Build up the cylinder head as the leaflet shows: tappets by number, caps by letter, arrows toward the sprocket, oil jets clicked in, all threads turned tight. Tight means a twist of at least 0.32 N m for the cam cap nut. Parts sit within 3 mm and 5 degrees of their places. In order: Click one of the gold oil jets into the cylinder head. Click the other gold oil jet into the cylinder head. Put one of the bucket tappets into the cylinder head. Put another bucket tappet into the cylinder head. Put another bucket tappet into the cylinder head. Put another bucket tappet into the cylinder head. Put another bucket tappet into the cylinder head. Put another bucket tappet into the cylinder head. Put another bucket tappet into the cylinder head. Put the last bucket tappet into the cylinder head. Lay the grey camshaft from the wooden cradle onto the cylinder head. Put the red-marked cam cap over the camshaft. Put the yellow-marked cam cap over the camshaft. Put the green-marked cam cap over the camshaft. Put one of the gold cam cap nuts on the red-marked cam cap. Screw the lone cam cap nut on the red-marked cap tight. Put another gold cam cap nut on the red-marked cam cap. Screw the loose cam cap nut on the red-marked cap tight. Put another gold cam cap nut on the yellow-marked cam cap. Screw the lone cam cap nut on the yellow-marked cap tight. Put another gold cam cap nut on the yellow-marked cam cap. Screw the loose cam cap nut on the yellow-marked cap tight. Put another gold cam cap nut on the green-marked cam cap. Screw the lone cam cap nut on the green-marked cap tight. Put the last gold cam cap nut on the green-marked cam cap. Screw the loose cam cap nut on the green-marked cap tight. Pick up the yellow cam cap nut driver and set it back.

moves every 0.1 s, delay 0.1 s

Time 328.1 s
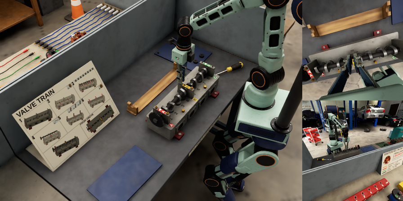C546 R533739518500600500559500581008e609628509

hold
hold
R500501500500523500500
R500501500501546500500
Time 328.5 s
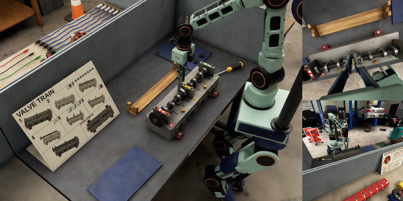C546 R533739518500600500563500578008e609628509

R500501500501554499500
R500501500500556499500
R499501500500555500500
R499501500501556500500
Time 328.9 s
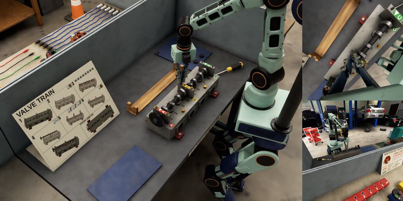C546 R533739519500600500600500508008e609628508

R498501500501556500500
R498501500500555500500
R498501500500554500500
R497501500501556500500
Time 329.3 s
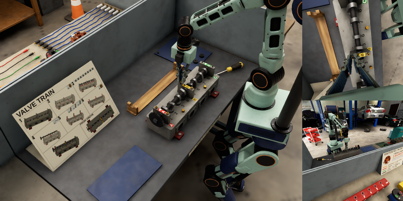C546 R533739518501600500573499431008e609628507

R497501500501556500500
R497501501501556501500
R496501501501555501500
R496501502501555500500
